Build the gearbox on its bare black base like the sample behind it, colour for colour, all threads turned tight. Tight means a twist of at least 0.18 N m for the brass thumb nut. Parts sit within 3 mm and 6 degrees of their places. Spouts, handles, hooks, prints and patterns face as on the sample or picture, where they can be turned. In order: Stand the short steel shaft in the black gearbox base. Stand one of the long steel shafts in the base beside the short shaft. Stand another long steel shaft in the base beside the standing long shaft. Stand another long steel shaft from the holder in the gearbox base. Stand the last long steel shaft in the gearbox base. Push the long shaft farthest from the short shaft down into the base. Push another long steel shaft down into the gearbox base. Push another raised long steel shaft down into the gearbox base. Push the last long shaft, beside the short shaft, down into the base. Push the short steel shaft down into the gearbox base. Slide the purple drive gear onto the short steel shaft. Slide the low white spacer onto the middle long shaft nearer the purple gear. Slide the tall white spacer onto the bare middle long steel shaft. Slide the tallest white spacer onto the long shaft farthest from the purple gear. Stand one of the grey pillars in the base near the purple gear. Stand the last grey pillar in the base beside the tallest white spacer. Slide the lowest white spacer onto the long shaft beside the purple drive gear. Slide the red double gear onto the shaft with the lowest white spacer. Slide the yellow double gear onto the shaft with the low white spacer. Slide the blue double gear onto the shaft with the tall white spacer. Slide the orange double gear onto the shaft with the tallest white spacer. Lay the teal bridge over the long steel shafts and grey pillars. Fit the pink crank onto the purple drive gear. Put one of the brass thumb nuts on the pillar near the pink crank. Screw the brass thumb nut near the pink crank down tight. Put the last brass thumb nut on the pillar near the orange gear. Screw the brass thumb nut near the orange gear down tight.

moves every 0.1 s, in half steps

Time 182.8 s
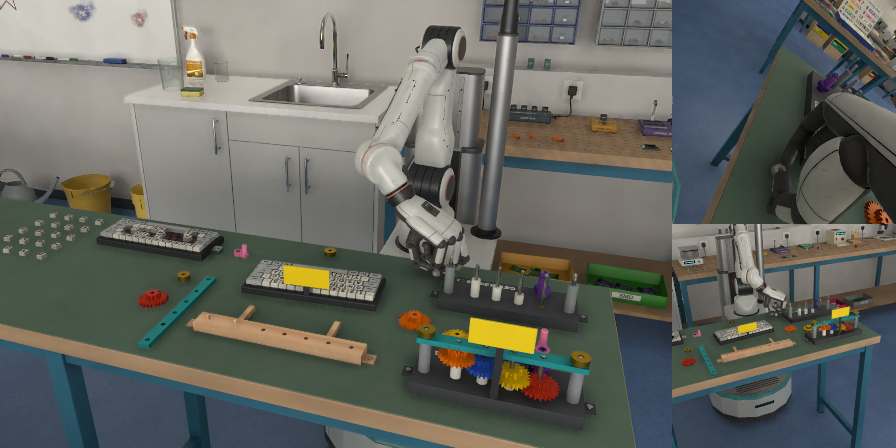C524 R557665542503600499589497455000t525549655i526580657m509562594r486558584l470558576e567552633

hold
R498496501m500501497r500501497l500501497
R498488501
R502472499500502500500t501508496m500501498r500502498
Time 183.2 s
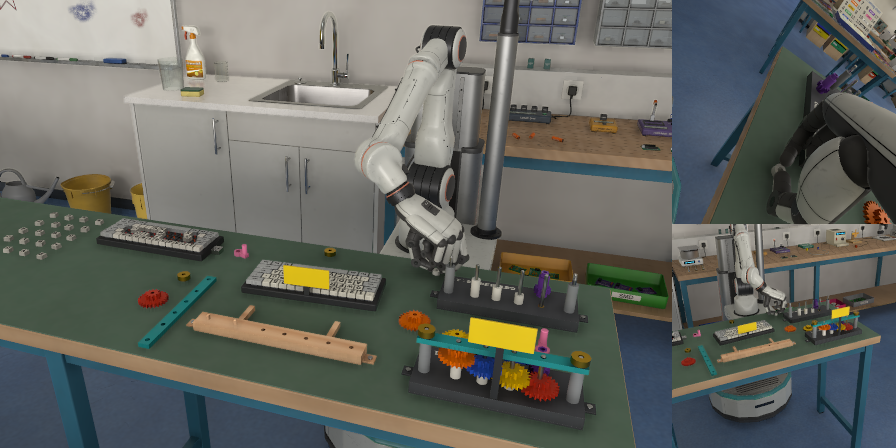C524 R557663543503600499589497455000t524550655i526580658m509563590r486559581l469559573e567552634

R506458495
R517446485500506500500
R529436472500510500500
R543434461502516499500
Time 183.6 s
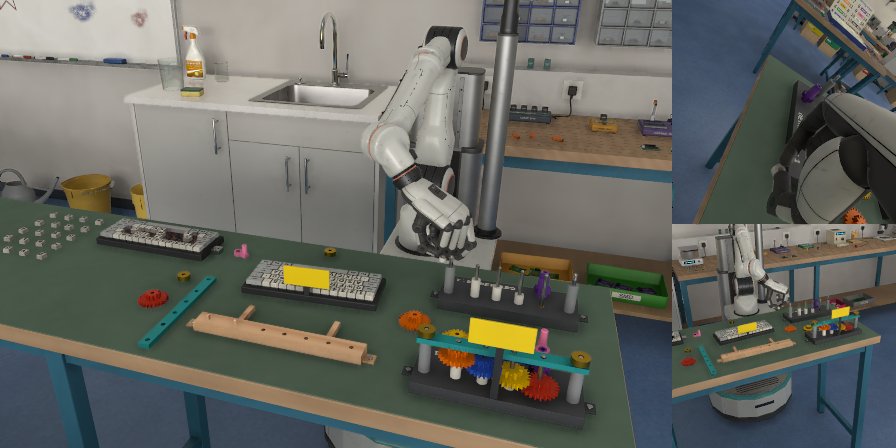C524 R560652539503600499587497451001t524550655i526580658m509564589r486560580l469559572e569553639

R555440448500520500500
R562450440499522498500
R566458439499524498500
R568464435497524499500
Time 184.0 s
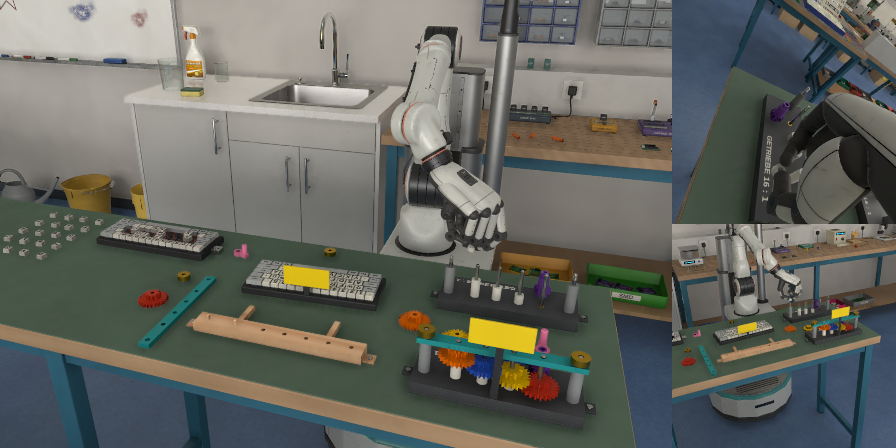C524 R573641527502600501578499437001t524550655i526580658m509564589r486560580l469559572e566553641

R570468434495524498500
R571472431495526498500
R571474431496526497500
R566478436496524497500
